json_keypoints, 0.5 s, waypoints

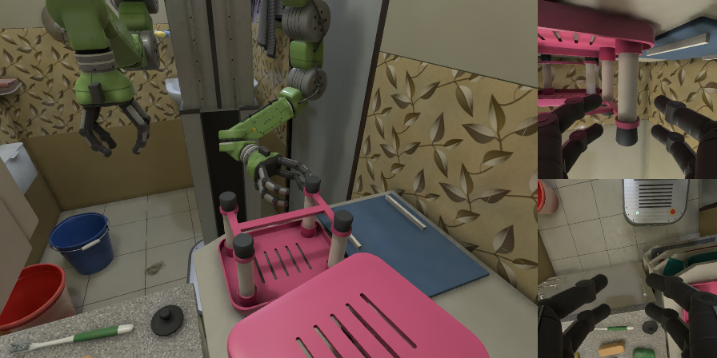R 335 -203 232, 0 0 -100, 0 100 0, 39, tips 18 -28 147, 18 27 146, -18 27 146, -18 -27 146. L 387 156 108, 85 50 -15, -51 86 0, 55, tips 18 36 147, 18 -35 147, -18 -35 147, -18 36 147. Base. Camera 901 2 487, -82 15 -55, 18 98 -1
{"right": {"points": [334.1, -202.6, 352.5, 334.5, -232.3, 232.5, 334.5, -172.8, 232.5], "thumb": [18.4, -28.0, 146.5], "index": [18.4, 27.5, 146.3], "middle": [-18.4, 27.5, 146.3], "ring": [-18.4, -27.5, 146.3]}, "left": {"points": [285.0, 95.2, 126.1, 368.1, 187.7, 108.1, 406.0, 123.4, 107.8], "thumb": [18.4, 35.7, 146.9], "index": [18.4, -34.8, 146.9], "middle": [-18.4, -35.2, 146.6], "ring": [-18.4, 35.7, 147.1]}, "base": [0.0, 0.0, 0.000]}

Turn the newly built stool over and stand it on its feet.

{"right": {"points": [333.8, -203.9, 352.1, 334.2, -233.6, 232.1, 334.2, -173.7, 232.2], "thumb": [18.4, -28.2, 146.5], "index": [18.4, 28.2, 146.4], "middle": [-18.4, 28.2, 146.4], "ring": [-18.4, -28.2, 146.4]}, "left": {"points": [286.3, 82.9, 95.9, 365.1, 180.8, 96.0, 406.8, 118.7, 96.1], "thumb": [18.4, 35.9, 146.9], "index": [18.4, -35.1, 146.9], "ring": [-18.4, 36.0, 147.2]}}
